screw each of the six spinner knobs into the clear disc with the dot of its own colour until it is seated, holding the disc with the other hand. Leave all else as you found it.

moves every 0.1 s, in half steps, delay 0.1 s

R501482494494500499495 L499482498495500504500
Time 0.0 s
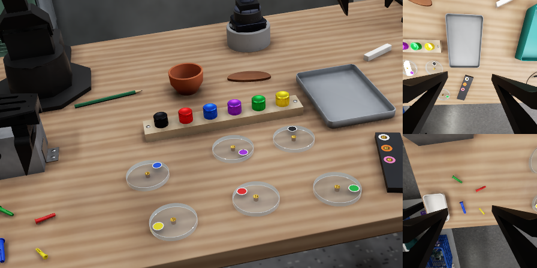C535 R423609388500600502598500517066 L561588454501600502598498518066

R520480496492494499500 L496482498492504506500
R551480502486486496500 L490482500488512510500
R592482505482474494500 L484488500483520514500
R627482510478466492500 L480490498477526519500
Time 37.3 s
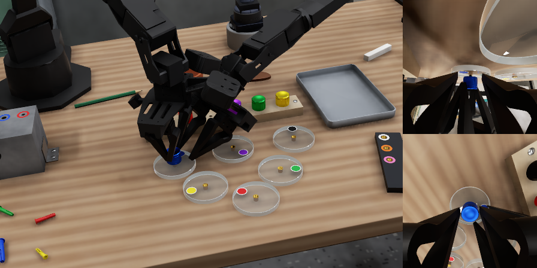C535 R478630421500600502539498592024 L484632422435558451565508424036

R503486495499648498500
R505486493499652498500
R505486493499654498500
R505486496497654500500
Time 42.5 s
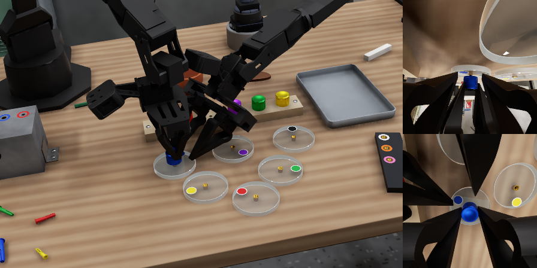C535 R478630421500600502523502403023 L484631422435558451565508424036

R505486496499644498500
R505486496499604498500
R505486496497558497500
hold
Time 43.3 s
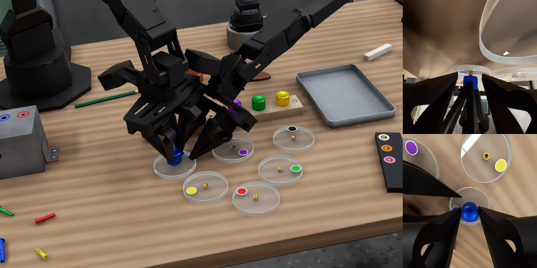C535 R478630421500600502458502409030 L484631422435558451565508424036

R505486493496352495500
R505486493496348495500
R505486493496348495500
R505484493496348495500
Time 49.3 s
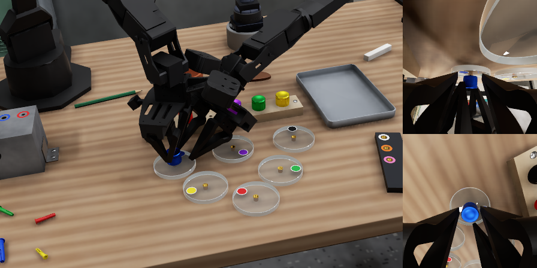C535 R478630421500600502519498598031 L484632422435558451565508424036

R506486495497596497500
R506486495499636498500
R506486495499648498500
R506486495499652498500
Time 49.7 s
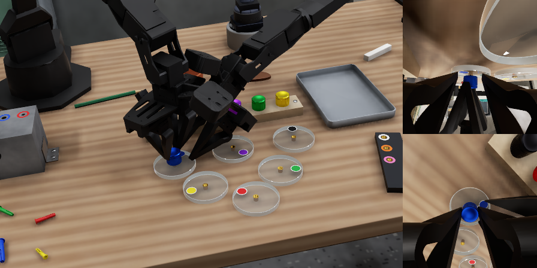C535 R478630421500600502573499569023 L484632422435558451565508424036

R505486493497654500500
R505486493497654500500
R505486493497654500500
R505486493497652500500
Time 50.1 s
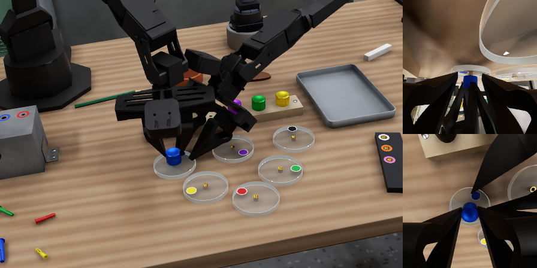C535 R478630421500600502599501487023 L484631422435558451565508424036

R505486493497652500500
R505486493497652500500
R505486493497652500500
R505486493497652500500
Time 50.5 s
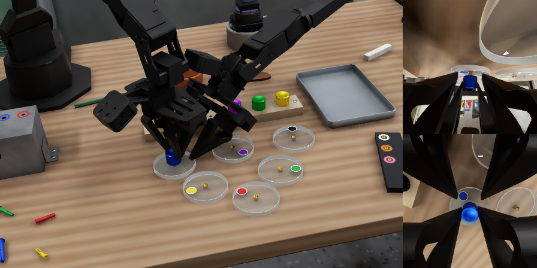C535 R478630421500600502562502422023 L484631422435558451565508424036

R505486493497652500500
R505488493497652500500
R505488493497644500500
R505488493496604498500
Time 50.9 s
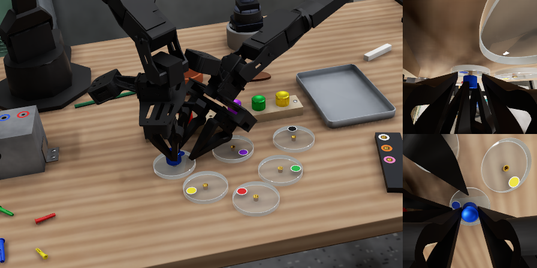C535 R478630421500600502480502402023 L484631422435558451565508424036

hold
R505486493497522497500
R505486496497506497500
R505486496497494497510
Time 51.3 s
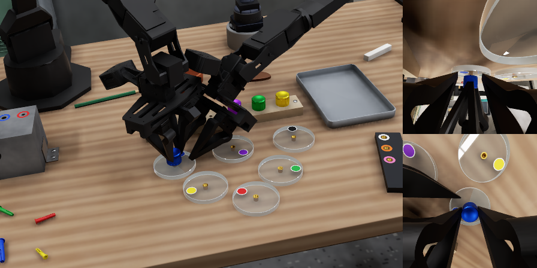C535 R478630421500600502448501415023 L484631422435558451565508424036

R505486496497452497508
R505486496496404495500
R505486496496368495500
R505486496496354495500
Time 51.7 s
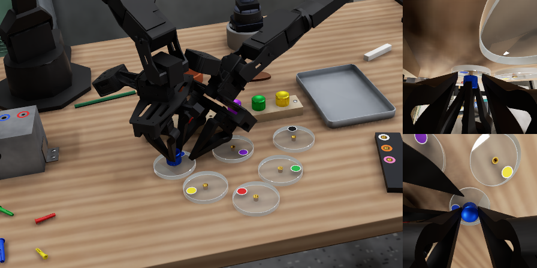C535 R478630421500600502477502403027 L484631422435558451565508424036

R505486496496348495500
R505486496496348495500
R505486496496346495500
R505486496496348495500
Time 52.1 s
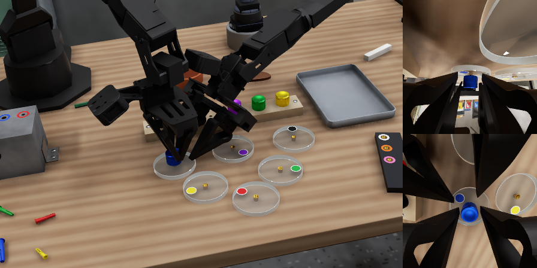C535 R478630421500600502559502419031 L484632422435558451565508424036

R506486495496348495500
R506484495496348495500
R506484495496348495500
R506484495496346495500
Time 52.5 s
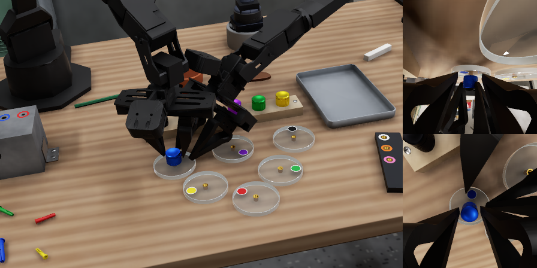C535 R478630421500600502600500494031 L484632422435558451565508424036

R506484495496346495500
R506484495496346495500
R506484495496348495500
R506484495496356495500
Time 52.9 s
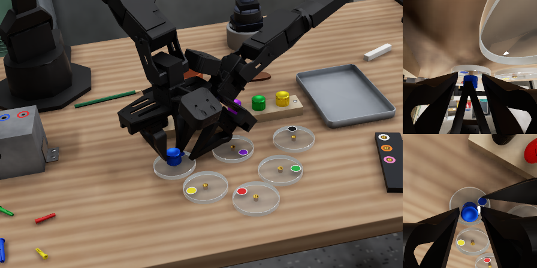C535 R478630421500600502568499573031 L484632422435558451565508424036

R506484495496396495500
R506484495496442495500
hold
hold
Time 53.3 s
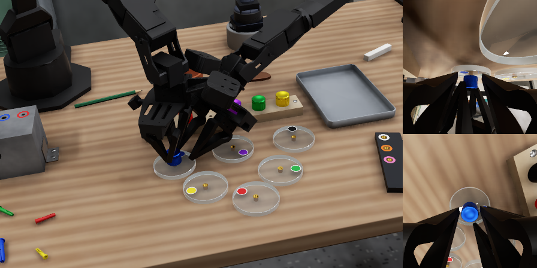C535 R478630421500600502519498598031 L484632422435558451565508424036

R506486495497548497469
R506486495497596497500
R506486495499636498500
R506486495499648498500
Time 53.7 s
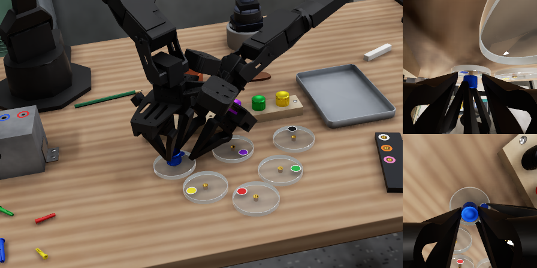C535 R478630421500600502547498588024 L484632422435558451565508424036

R505486493499652498500
R505486493497654500500
R506486495497654500500
R506486495497654500500
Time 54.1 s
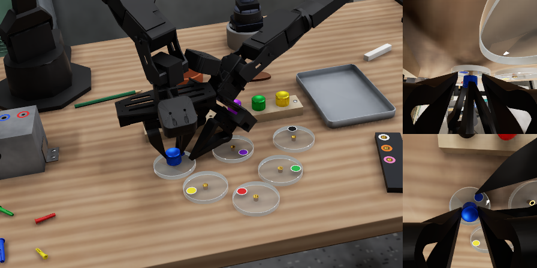C535 R478630421500600502598500520024 L484631422435558451565508424036

R506486495497652500500
R506486495497652500500
R506486495497652500500
R506486495497652500500
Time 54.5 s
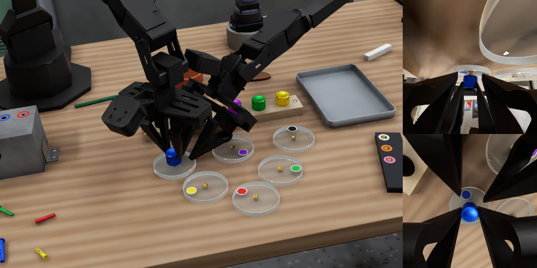C535 R478630421500600502578502437024 L484631422435558451565508424036

R506486495497652500500
R506486495497652500500
R506486495497652500500
R506488495499644498500
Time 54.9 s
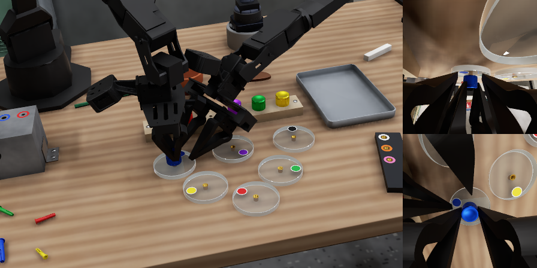C535 R478631421499600502501502400024 L484631422435558451565508424036

R506486495497602497500
R506486495497556497500
hold
hold
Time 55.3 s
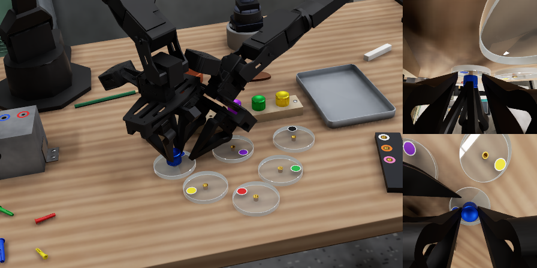C535 R478631421500600502449502414023 L484631422435558451565508424036

R506486495496454495510
R506486495496404495508
R506486495496364495500
R505486496496352495500
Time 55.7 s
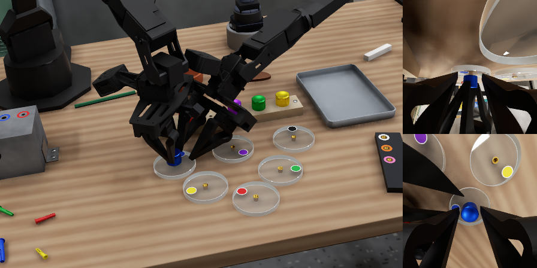C535 R478631421500600502477502403032 L484632422435558451565508424036

R506486495496348495500
R506486495496348495500
R506486495496348495500
R506486495496348495500
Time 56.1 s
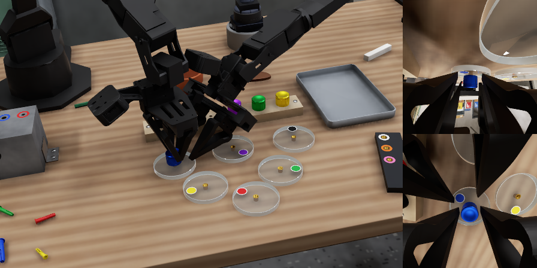C535 R478631421500600502559502419032 L484632422435558451565508424036

R506486495496348495500
R506486495496346495500
R506486495496346495500
R506486495496346495500
